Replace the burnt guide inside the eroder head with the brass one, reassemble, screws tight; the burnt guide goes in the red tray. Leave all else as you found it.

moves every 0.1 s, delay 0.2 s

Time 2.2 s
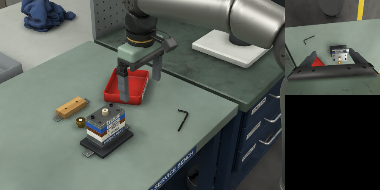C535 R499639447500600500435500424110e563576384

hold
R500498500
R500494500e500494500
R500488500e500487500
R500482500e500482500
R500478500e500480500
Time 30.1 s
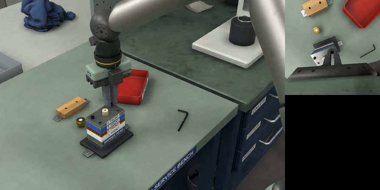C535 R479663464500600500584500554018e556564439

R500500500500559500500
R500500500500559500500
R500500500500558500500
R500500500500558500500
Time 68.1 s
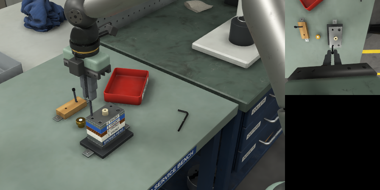C535 R466646452500600501578500437009e546555424

R477504532500542500500
R477511532501543500500e472526510
R477516531501543500500e472530511
R478518532501543500500
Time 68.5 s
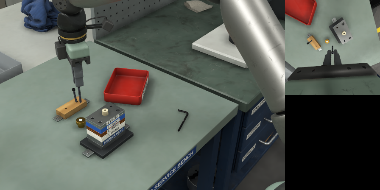C535 R457646465500600499530499405009e537562427

R478519531501543500500
R478519530500542500500
R480520528500539500500
R486519519501527500500
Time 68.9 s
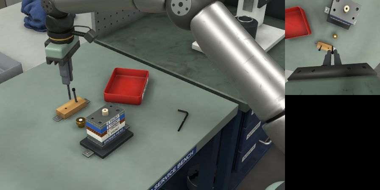C535 R447654479501600500465500406009e524578431

R493517509501513501500
R498509503
R500503501
hold
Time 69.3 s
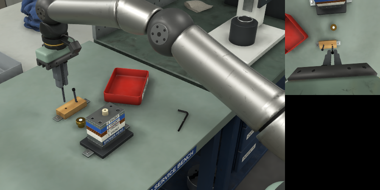C535 R442662486500600500436500423009e515594433

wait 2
R500505501500500500509
R500510501
R500511501
R500509500
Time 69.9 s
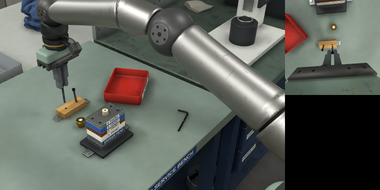C535 R442663486500600500436500423009e515594433

R501508500500500500509
R500507500
R500507500
R500508500
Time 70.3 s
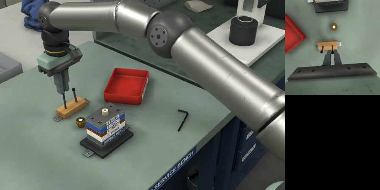C535 R442667486500600500436500423010e515595434

R500508500
R500507500
R500505500
hold
